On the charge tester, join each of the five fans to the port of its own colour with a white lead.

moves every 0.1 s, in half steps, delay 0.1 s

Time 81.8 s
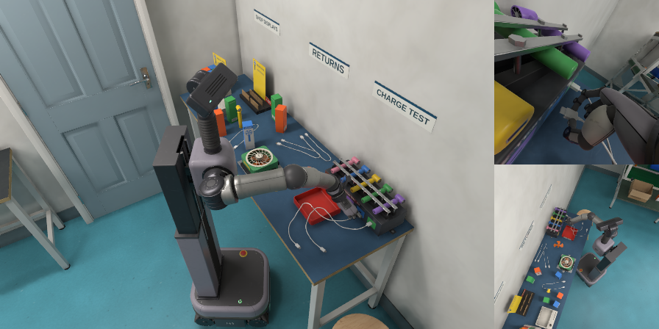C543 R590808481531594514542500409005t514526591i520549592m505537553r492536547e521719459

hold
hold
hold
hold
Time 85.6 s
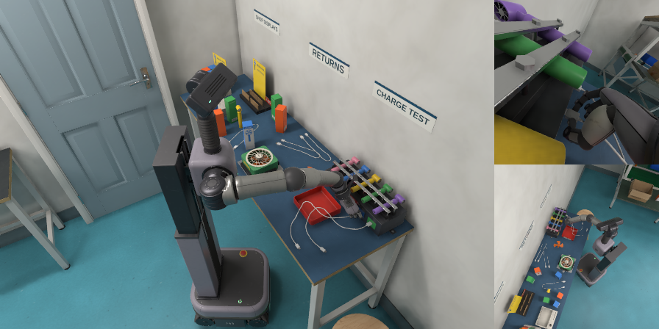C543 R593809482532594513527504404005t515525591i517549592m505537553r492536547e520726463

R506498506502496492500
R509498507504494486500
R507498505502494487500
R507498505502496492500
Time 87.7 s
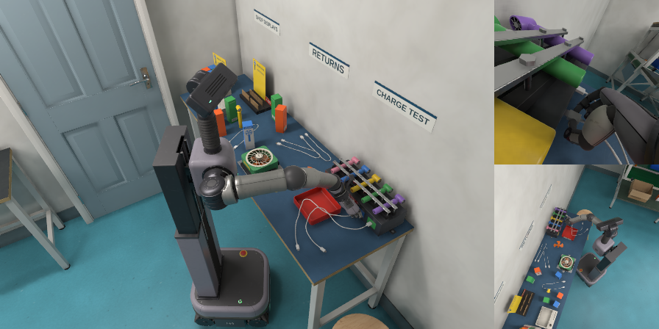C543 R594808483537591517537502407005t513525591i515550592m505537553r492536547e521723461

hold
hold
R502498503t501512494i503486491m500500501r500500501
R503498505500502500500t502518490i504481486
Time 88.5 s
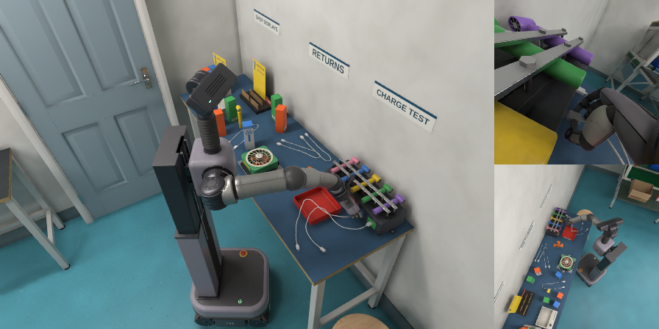C543 R594808483538591517536502407005t511526590i515550593m505538554r492536548e521723462

R506500510
hold
hold
hold
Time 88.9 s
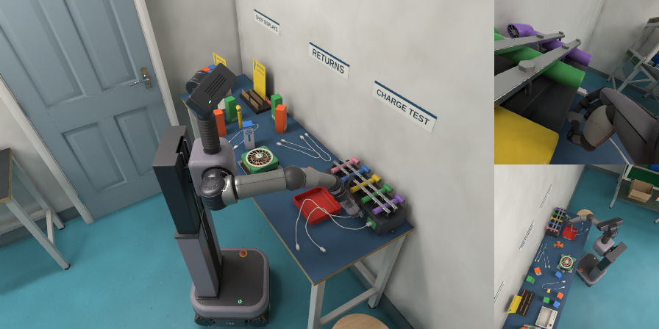C543 R595808483544588518534502406004t508527590i515550593m505537553r492536547e520723463

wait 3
R503500510508500498500t509525484i506474475
R506500510515502494500t509527482i506473473
R507500512506502487500
R511498515495500484500i506472473
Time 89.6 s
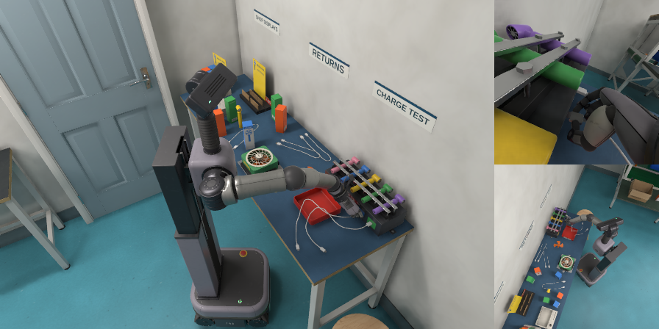C543 R595808483545587520534505406004t508527590i516550593m505537553r492536547e521723462

R511498515499500491500
R514498515511500498500
R513500513507500500500t512526481i507471474
R513500513494498497500
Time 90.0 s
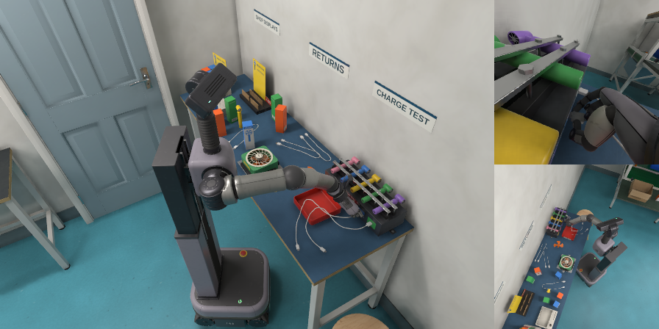C543 R596808484550584521533504406003t506529589i516552593m505537553r492536547e520724463

R513498513495498499500
R513498513503498501500
R513500513511500503500
hold
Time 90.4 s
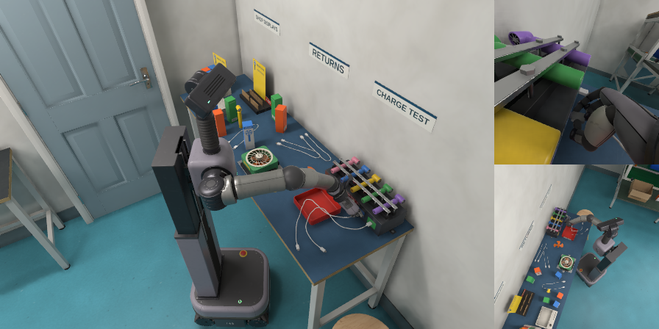C543 R596808484550584521533504406002t506530589i515552593m505537553r492536547e520724463

hold
hold
R511500510496496498500t513525482i507471476
R509500507491494496500t511519489i505476483m500500502r500499502
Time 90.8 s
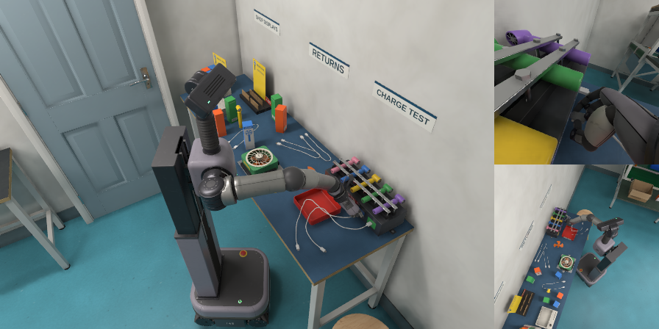C543 R596808484549584524533507406002t506530589i515552593m505537553r492536547e521724462

R506500506491494496500t508504498i501492494m500500505r500498505
R505500504t508491501i499506498m500500507r500499506
R504500502497496499500t506489501i499508498m500501506r500500506
R498496501498498501500t506488502i499509499m500500505r500500505
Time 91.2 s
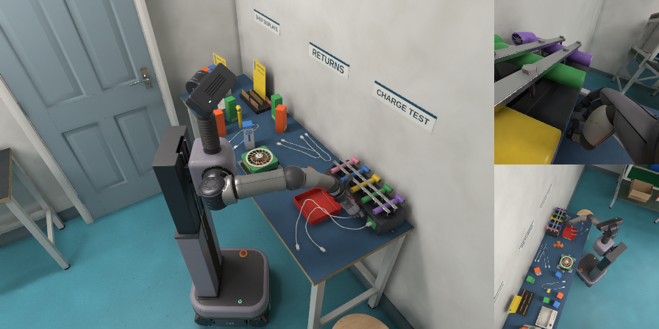C543 R597808485550584522535503407007t511526589i515554591m505537558r492534552e520724463

R491474496498498501500m500499504r500499503
R482452492499496498500t505494501i500501500e497442490
R458434480500492496500t504496501
R437430467499486491500t501499500
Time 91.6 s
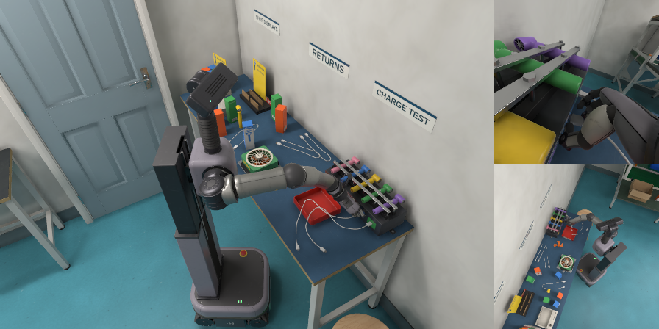C543 R596804484550584522537502407020t515516591i514561591m505536563r492534555e520720462

R427438462499484491500t499502500
R431450466499486491500t498503500
R453468479
R476484491501496497500t499502500
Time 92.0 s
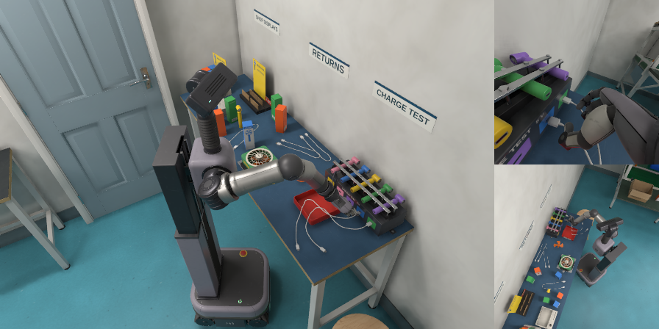C543 R585795479552581526544500410018t515518591i514560591m505536563r492534555e518704457

R492494498
hold
R498498501
hold
hold
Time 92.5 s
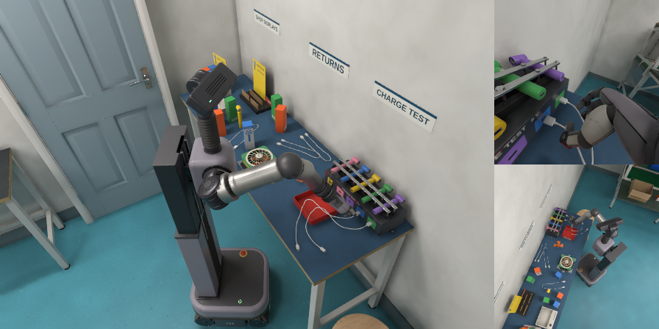C543 R584794478552581527545500411017t514519591i514560591m505536563r492534555e517701455

R509514504501500497500t500504500i500496501
R519532509501500495500
R529550513503500494500i500495501
R531558514502500492500t500503500i500497500
R527556514
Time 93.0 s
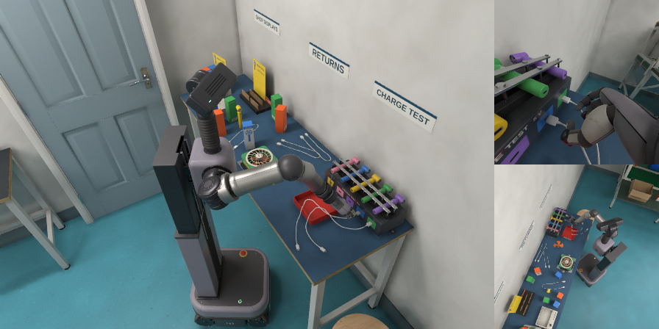C543 R586797479554580527545500411011t514522591i514556592m505536563r492534555e518705456

R520550511501500495500t500503498i501494497m500500499r500500499
R512542509t500500499i500499500r500501500
R509534507t500503498i501495498r500500499
R505522504t500499501i500502501r500500501
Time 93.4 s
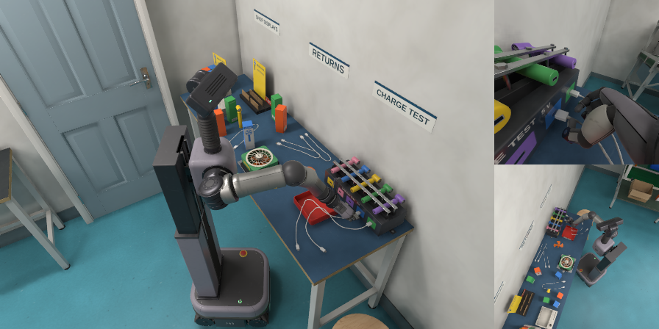C543 R590806481556578528545500411006t515525590i515552591m505536562r492534555e520715459

Rm500500501
hold
hold
hold
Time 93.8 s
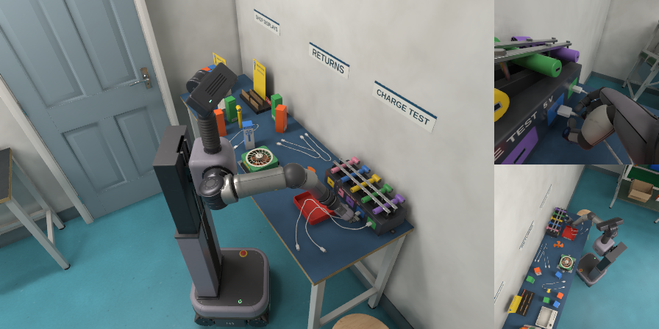C543 R591809481556578528545500411008t514525590i515553591m505536562r492534556e520718460

hold
hold
Rt500505500i500495500
hold
Ri500495500
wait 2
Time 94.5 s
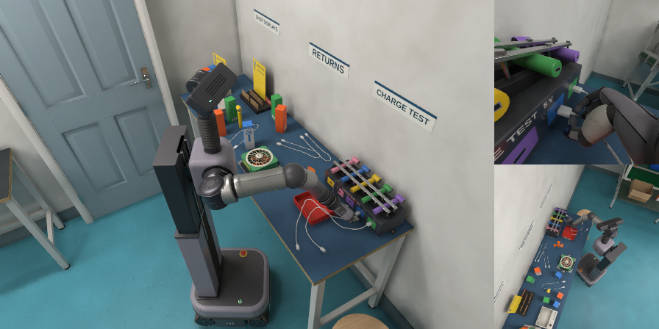C543 R591809481556578528545500411002t514529591i515549592m505536563r492534556e520718460

Rt500498500
Rt500503497i501494497m500500499r500500499
Rt500502500i500499500
Rt501505498i501496498
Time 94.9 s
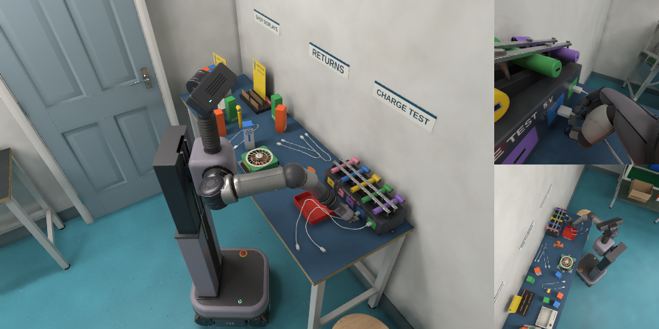C543 R591809481556578528545500411000t514529590i515548591m506536563r492534556e520718460

Rt500500501i500502501
R498500501m500500501r500500501
R498502504i499503501
R499504505
R502502508i500501500
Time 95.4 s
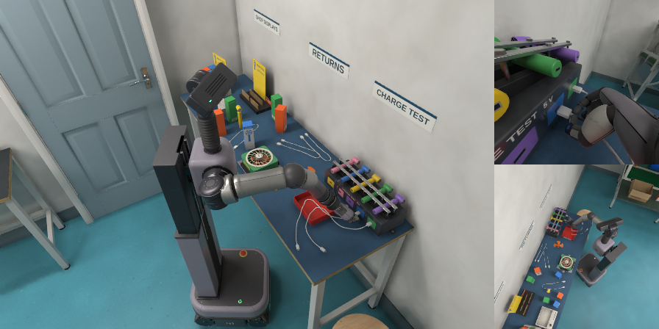C543 R591809481556578528545500411000t515531590i516547591m506536562r492534556e520718460

R506498510
R509496511
R513496513500498500500
R516496516t501502499i500498499m500500499r500500499
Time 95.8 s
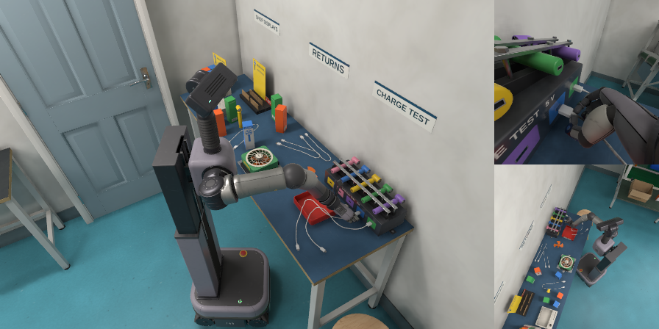C543 R591809482556578528545500411000t514531590i516549591m506536563r492534556e520719460

R520498518t501506498i501494498m500500498r500500498
R521498520t502510495i502490495m500500497r500500497
R517500518t502512494i502488494m500500497
R516496516t502510495i502490496m500500497r500500498
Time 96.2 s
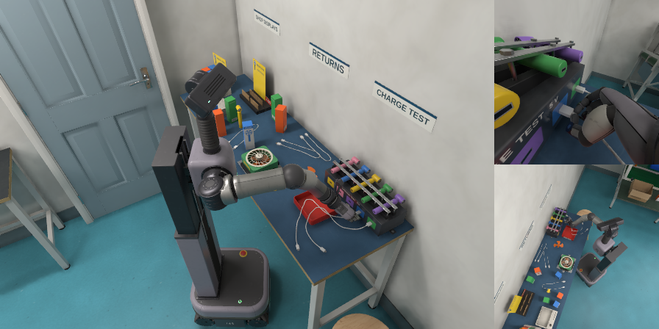C543 R592809482556578528545500411000t514534589i516547589m506536561r492534554e520720461

R513496513t502509495m500500497r500500498
R509496511i502491496r500500498
R507496508500498500500t502507496i502492497m500500497r500500498
R507496508t501506497r500500498
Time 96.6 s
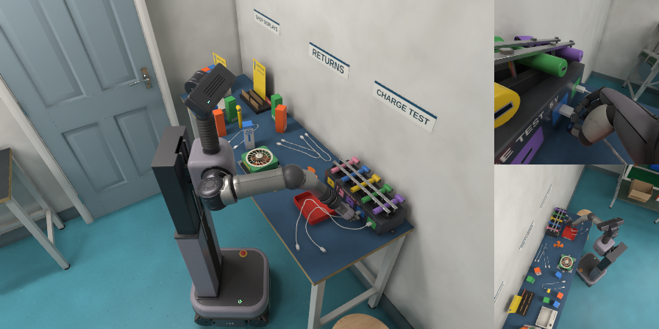C543 R592809482556578528545500411000t514534589i517548590m506536557r492534552e520720461

Rt500506497i498494498m500500497r500500498
Rt500505497i498494498r500500498
Rm500501498r500501498
Rt501504498i500495498
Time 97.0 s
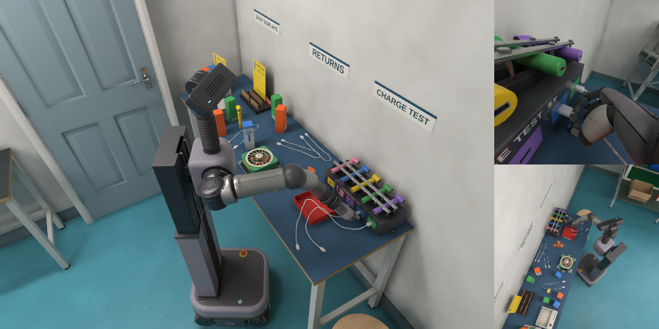C543 R592809482556578528545500411000t514534589i517547590m506536554r492534549e521719461

Rt502503499i501496499
R504498507t501499500i500499500m500500502r500500501
R499498503t500491501i499507501m500500505r500499505
R497500502t500486502i498512502
R495500499t500485503i498513502m500500505r500499505
